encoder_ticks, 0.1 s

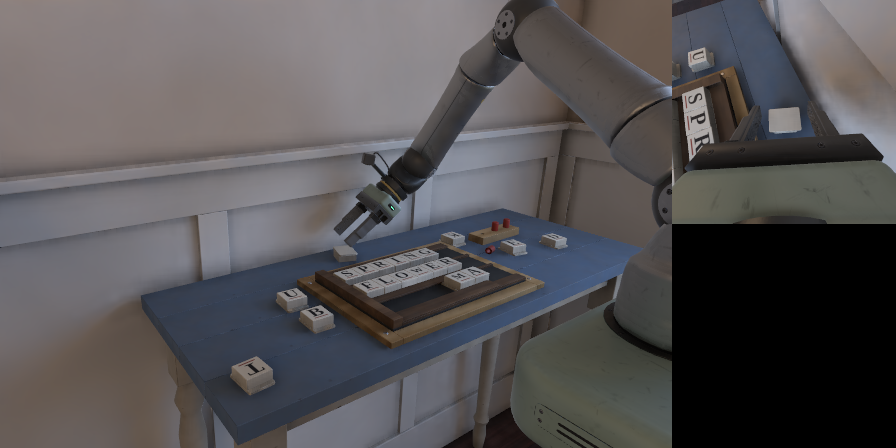R joints 15 54 5 87 61 52 -129, 664 40 855, 23 71 -67, 95 -31 0, 67. Torso joints 521. Base. Camera -154 639 1212, 78 -55 -31, -57 -82 1
2216,2666,2101,3040,2740,2644,577,67,521,0,0,2048

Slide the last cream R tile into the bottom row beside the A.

2219,2686,2107,3037,2745,2634,562,67,521,0,0,2048
